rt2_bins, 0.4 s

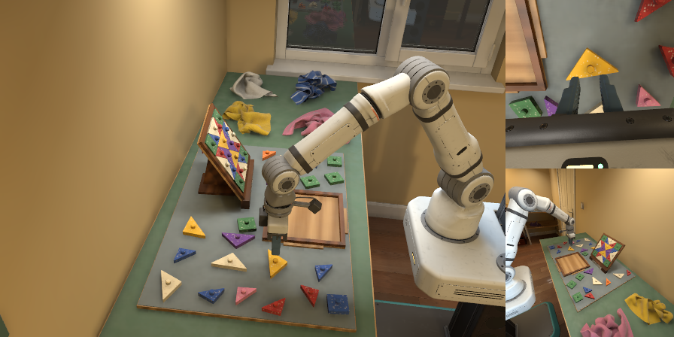R 560 249 84, 0 -1 -100, -8 100 -1, 26. Base. Camera 522 1094 925, 10 -81 -58, -99 -13 2

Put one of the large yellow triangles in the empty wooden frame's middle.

0 127 129 113 128 128 128 195 128 128 128
